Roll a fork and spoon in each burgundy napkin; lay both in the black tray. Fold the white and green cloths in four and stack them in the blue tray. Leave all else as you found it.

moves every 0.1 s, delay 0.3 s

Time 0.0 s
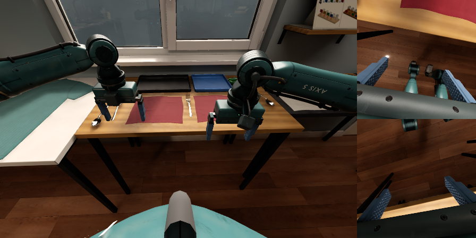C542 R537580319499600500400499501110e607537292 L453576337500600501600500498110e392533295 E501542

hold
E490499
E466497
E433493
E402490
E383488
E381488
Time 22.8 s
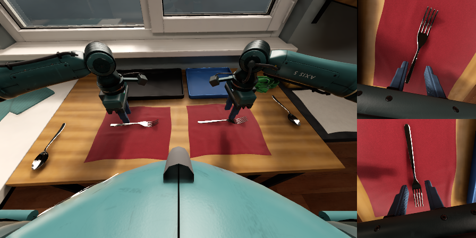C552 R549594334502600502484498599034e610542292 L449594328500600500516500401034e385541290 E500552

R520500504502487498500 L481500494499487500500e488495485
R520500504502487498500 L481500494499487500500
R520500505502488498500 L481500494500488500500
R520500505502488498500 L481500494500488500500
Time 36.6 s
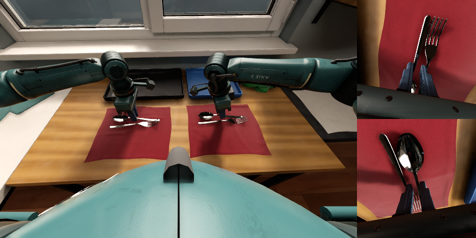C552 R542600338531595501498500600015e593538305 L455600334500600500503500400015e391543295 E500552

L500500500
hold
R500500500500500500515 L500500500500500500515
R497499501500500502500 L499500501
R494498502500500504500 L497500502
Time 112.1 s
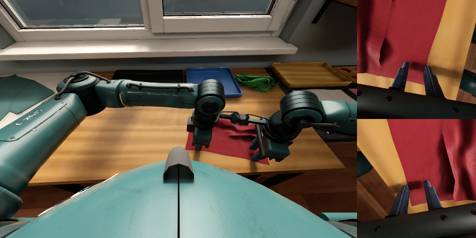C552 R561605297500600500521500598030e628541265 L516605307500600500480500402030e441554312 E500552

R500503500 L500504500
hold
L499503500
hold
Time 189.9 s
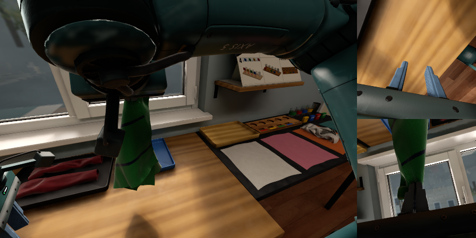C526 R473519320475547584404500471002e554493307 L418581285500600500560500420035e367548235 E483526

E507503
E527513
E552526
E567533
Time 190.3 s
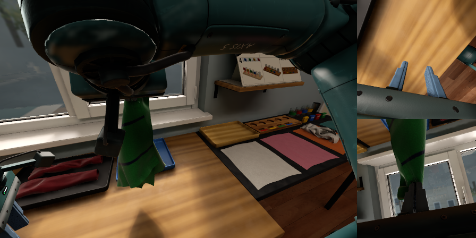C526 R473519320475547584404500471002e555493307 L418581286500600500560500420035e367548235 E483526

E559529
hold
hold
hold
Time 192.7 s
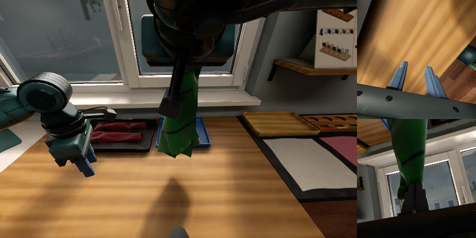C535 R502515325501547588400500501002e576490288 L439578308500600500534500406035e375544274 E500534

hold
hold
hold
R499501500
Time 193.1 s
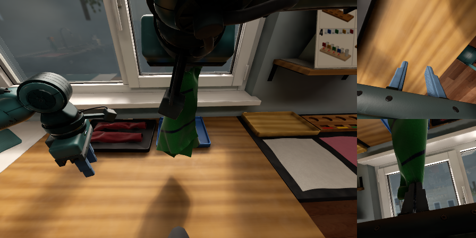C535 R502515325501547588400500501002e576490288 L439578308500600500534500406035e375544274 E500534

R499501499499501500500
R499501499499502501500
R499501499498503501500
R499502498497503500500e494495498
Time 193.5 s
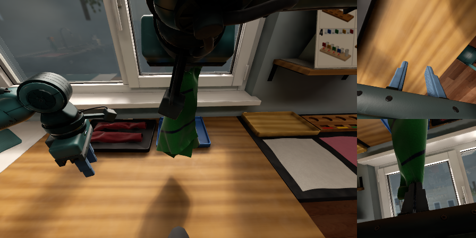C535 R501516325501548588400500501002e575490288 L439578308500600500534500406035e375544274 E500534

R498502498497504500500e493492495
R498502498497504501500e493492494
R498502497497505501500
R498502497496505501500e491492494
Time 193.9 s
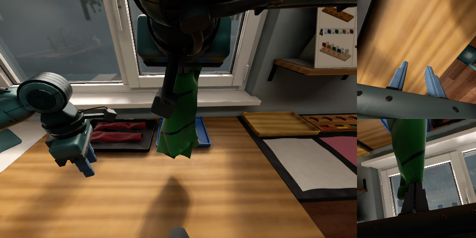C535 R501517324504551586400499505002e573488287 L439578308500600500534500406035e375545274 E500534

R497503497496506501500
R497503496495506501500e489492494
R497503496495506501500e489491492
R497503496495507501500e488490490
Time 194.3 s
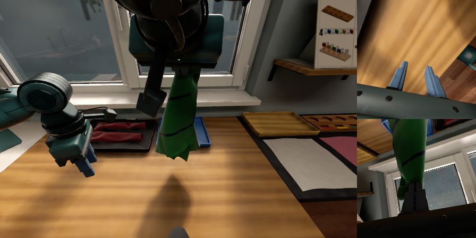C535 R500517323510555583401498513002e569485285 L439578308500600500534500406035e375544274 E500534

R496504496494508501500e487490490
R496504496494508502500e487494494
R496504495494508502500e487497498
R496504495493508501500e487496496
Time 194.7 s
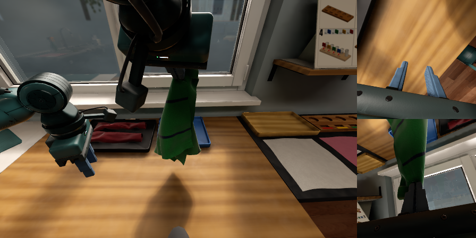C535 R498519321517562576403498523002e563481281 L439578308500600500534500406035e375544274 E500534

R496504495493508501500e486493492
R496504495494508502500e488496495
R497505495494508502500
R499507495495508502500
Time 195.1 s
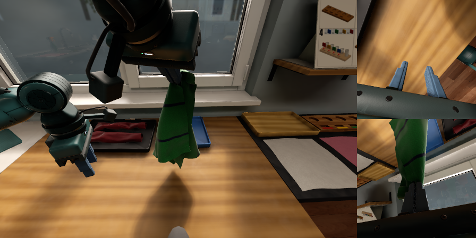C535 R496521319525571566407499537002e557479278 L439578308500600500534500406035e375544274 E500534

R500508495495509503500
R501509495495509504500e496498498
R501510495495509504500e496495493
R501509494496509504500e496497496
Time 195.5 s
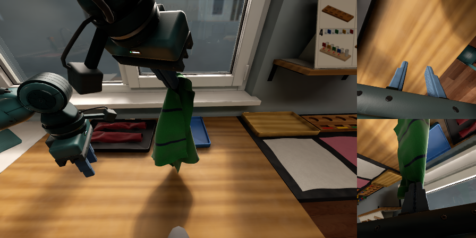C535 R495524317530576557411499546002e554479279 L439578308500600500534500406035e375544274 E500534

R501509495496509503500e498501501
R501509495495508503500
R501510495495508504500
R501509495495509504500
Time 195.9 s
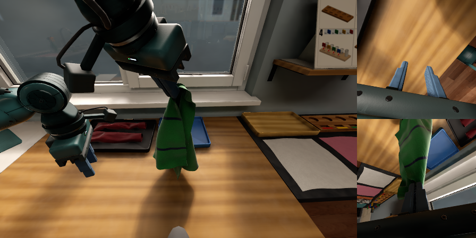C535 R496528314532582547419498558002e552479278 L439578308500600500534500406035e375545274 E500534

R501509495495509503500
R501510495496509503500
R501509495496508503500
R501506497497505502500
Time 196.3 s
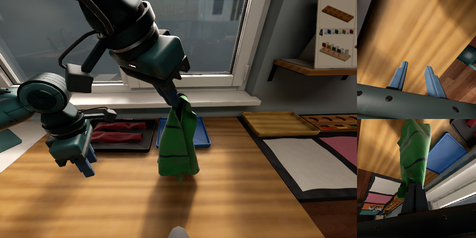C535 R496532312533587537427499569002e552480280 L439578308500600500534500406035e375545274 E500534

hold
hold
hold
R505507501499502502500
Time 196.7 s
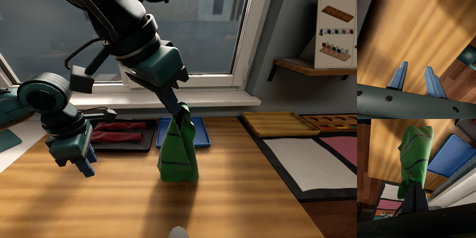C535 R497535311533590529434500575002e552481282 L439578308500600500534500406035e375544274 E500534

R509514502498504503500
R514519505498504502500
R516521507498503501500
R517522509498502502500e517507506
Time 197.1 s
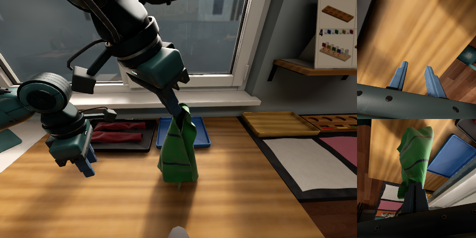C535 R498537311532591528436499577002e555482283 L439578308500600500534500406035e375545274 E500534

R518523509499502502500
R518522508499502502500
R518522509499502502500
R518522509498502502500
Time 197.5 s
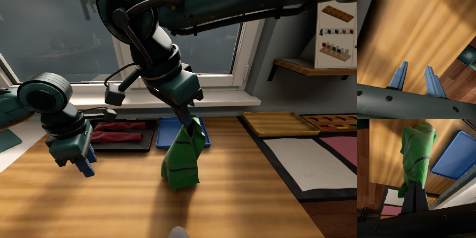C535 R505546314530592524439500579002e562485286 L439578308500600500534500406035e375544274 E500534

R518522509498502502500
R518522509499502501500
R519521509499502501500
R519520510e515508503
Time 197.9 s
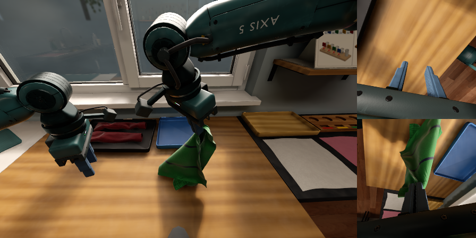C535 R513556318528594521441500581002e570490289 L439578308500600500534500406035e375544274 E500534

R519519511499500501500e515508502
R519519511499500501500
R519520511
R520520510500500501500
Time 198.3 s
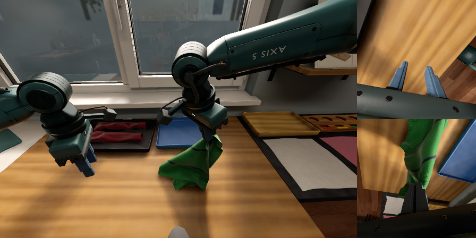C535 R521566323527594519443500582002e576495291 L439578308500600500534500406035e375544274 E500534

R520519510499500502500
R520519511
R519519511500500501500
R519519510500500501500
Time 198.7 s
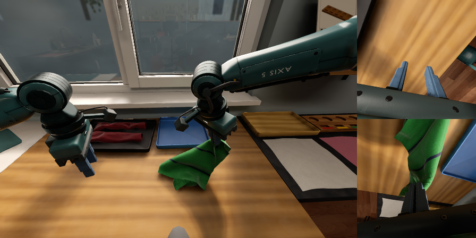C535 R530575327526595518443500582002e584500292 L439578308500600500534500406035e375544274 E500534

R518519510499500501500
R517518510499500501500
R516516509e509507499
R515514508500500501500
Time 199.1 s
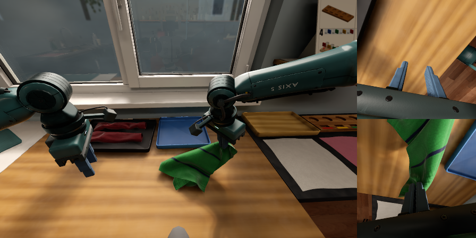C535 R539583332524596517443500582002e590506293 L439578308500600500534500406035e375544274 E500534

R514513508
R513513508499500501500
R511512506
R510510505
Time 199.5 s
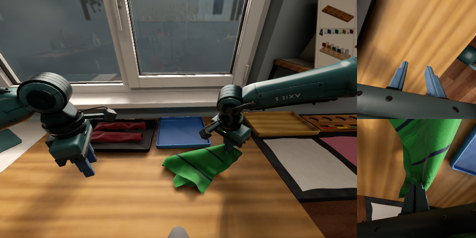C535 R546590336522596516443500582002e594510292 L439578308500600500534500406035e375544274 E500534

R509509505e507510500
R507508505e507512501
R506506504e507511500
R506505503500501501500
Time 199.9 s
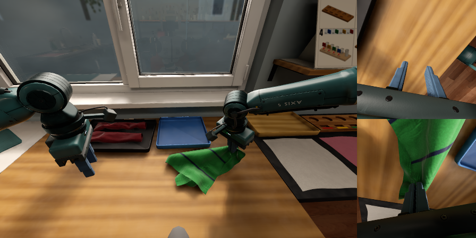C535 R551595339522596515443500582002e597514293 L439578308500600500534500406035e375545274 E500534

R504504502
R502502501
hold
hold
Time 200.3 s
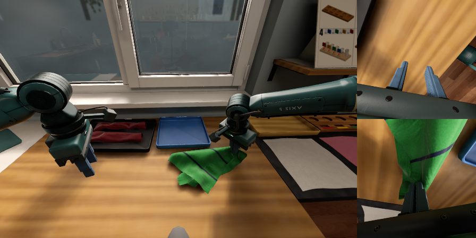C535 R554598341521597515443499582002e599517292 L439578308500600500534500406035e375544274 E500534

E497508
E490530
E482555
E478567
E481556
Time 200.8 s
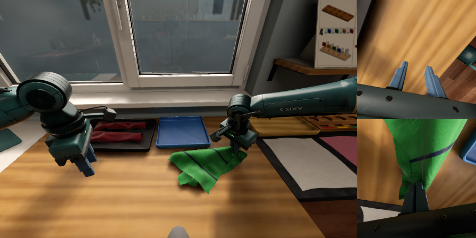C536 R553598341521597515443499582002e599517293 L438578307500600500535500406035e375544273 E500535

hold
hold
hold
hold
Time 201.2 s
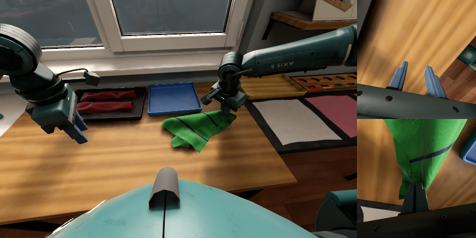C550 R543593349519597517436499577002e593512305 L432572305500600500543500410035e372539265 E495550

hold
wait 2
R500500500499500500500 L505501501500499500493
R500500500498500501500 L510502501500498500500
R501501501498499502500 L515503502500498500500
